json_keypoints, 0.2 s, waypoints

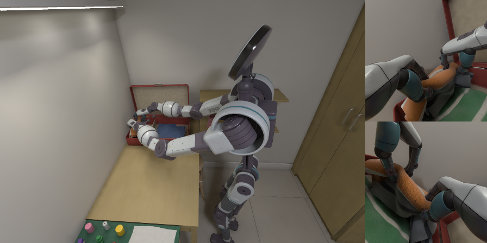R 1016 -251 125, 48 -1 -88, 76 51 40, 20, tips 21 39 155, 30 77 157, 6 83 155. L 971 -121 130, 41 -36 -84, -89 4 -45, 14, tips 25 -41 153, 32 -74 156, 6 -76 153. Base. Camera -62 822 1056, 39 -73 -56, -90 -44 -6
{"right": {"points": [958.9, -250.2, 230.1, 1000.9, -261.8, 116.5, 1031.3, -241.2, 132.7], "thumb": [20.8, 39.1, 154.8], "index": [30.3, 76.7, 157.1], "middle": [5.8, 82.5, 154.5]}, "left": {"points": [922.2, -78.6, 230.8, 956.2, -120.8, 122.4, 986.3, -122.0, 137.6], "thumb": [25.0, -40.9, 152.5], "index": [31.5, -74.4, 155.6], "middle": [6.5, -75.7, 153.3]}, "base": [0.0, 0.0, 0.000]}

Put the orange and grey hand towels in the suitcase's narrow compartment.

{"right": {"points": [948.3, -251.4, 224.8, 990.6, -261.3, 112.2, 1010.2, -248.7, 121.2], "thumb": [20.0, 47.2, 153.2], "index": [30.0, 68.2, 155.0], "middle": [5.6, 82.8, 155.0]}, "left": {"points": [910.2, -83.3, 224.9, 946.2, -123.8, 117.4, 964.9, -124.3, 125.8], "thumb": [24.5, -65.9, 143.5], "index": [29.3, -53.4, 147.5], "middle": [6.3, -69.9, 150.8]}, "base": [0.1, 0.0, 0.000]}
